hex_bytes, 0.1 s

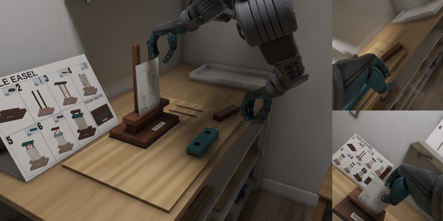R -20 231 915, -22 96 15, -88 -26 39, 27, tips 15 26 124, 21 68 126, 4 68 125, -12 67 122. L 319 447 913, 0 100 0, 60 0 -80, 20, tips 15 -29 124, 21 -64 125, 4 -65 125, -13 -64 121. Base. Camera 531, 0 42 91, 100 -1 0

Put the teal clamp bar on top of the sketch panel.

7FE6E889484E86382C53F8008008008008008008008317F680080080077E8ED8A8800800800C86800800800800800800800800800800800800800800800
